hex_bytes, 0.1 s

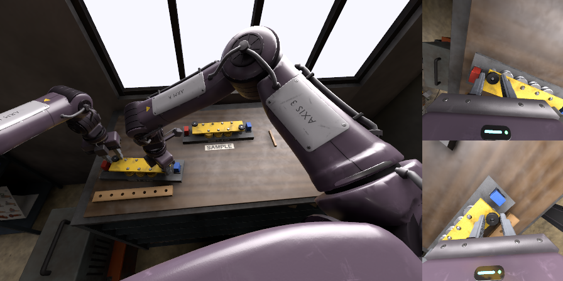R -176 578 315, 0 100 0, 73 0 -68, 34. L -385 578 363, 0 100 0, 96 0 28, 35. Base. Camera 660, 0 79 61, 100 0 0

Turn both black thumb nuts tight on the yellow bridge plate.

8048037FF7F8803562B0180080080080A806565AE2800800800
